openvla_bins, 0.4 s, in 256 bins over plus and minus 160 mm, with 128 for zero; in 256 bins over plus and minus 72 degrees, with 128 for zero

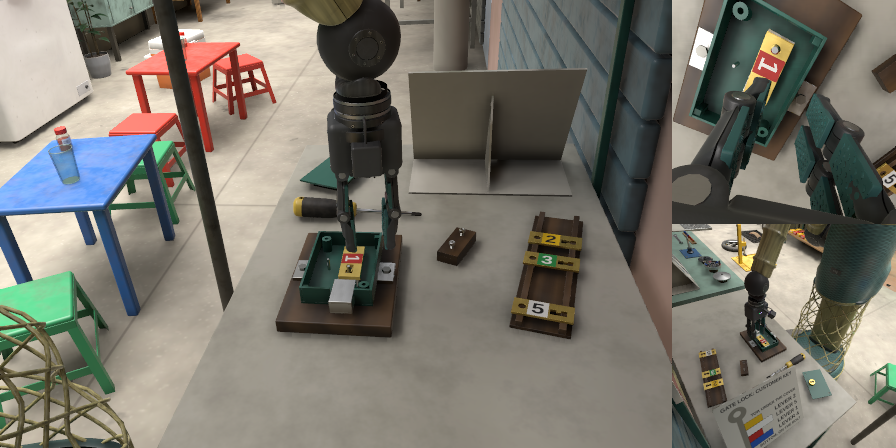R 41 4 726, 8 85 52, 100 -7 -3, 34. Camera 1276, -8 -85 -52

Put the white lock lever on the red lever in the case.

205 138 96 124 80 99 88
